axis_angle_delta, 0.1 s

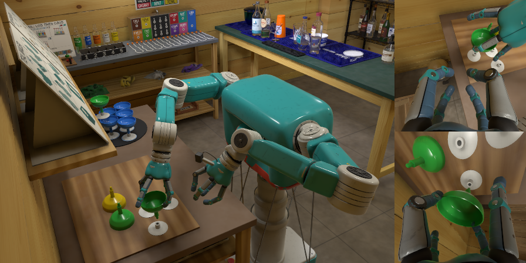R 563 131 130, 35 25 -90, -51 86 4, 76, tips 0 -48 123, 80 0 121, 0 41 123, -76 0 122. L 454 242 186, 60 -21 -77, 35 -80 49, 36, tips 0 25 123, 24 0 123, 0 -25 123, -24 0 123. Base. Camera 802 993 871, -37 -79 -49, -89 45 -5

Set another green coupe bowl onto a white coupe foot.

right position: 0.0 0.0 -0.5; rotation: -0.57 -0.82 0.07 3.1; gripper: 6.0; thumb: 0.0 1.1 -0.1; index: 0.3 0.0 -0.2; middle: 0.0 -1.5 -0.3; ring: 0.0 0.0 0.0
left position: -0.2 0.5 -0.1; rotation: 0.67 -0.23 -0.70 4.3; gripper: 3.6; thumb: 0.0 0.0 0.0; index: 0.0 0.0 0.0; middle: 0.0 0.0 0.0; ring: 0.1 0.0 0.0
